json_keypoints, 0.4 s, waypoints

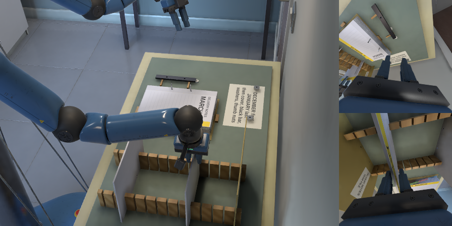R 636 -168 190, 5 27 -96, -98 18 0, 22. L 595 482 245, 30 -36 -88, 76 65 0, 30. Base. Camera 651 -1073 1214, -6 73 -68, 100 3 -6
{"right": {"points": [630.2, -200.7, 305.5, 656.8, -171.8, 190.2, 615.6, -164.4, 190.1]}, "left": {"points": [559.2, 524.4, 350.7, 614.5, 498.0, 244.5, 576.2, 465.4, 244.5]}, "base": [0.0, 0.0, 0.000]}

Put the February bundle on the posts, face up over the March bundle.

{"right": {"points": [630.1, -201.6, 305.3, 646.2, -169.9, 190.3, 626.5, -166.4, 190.2]}, "left": {"points": [559.2, 524.4, 350.6, 614.6, 498.1, 244.4, 576.3, 465.5, 244.5]}, "base": [0.7, -0.9, 0.000]}
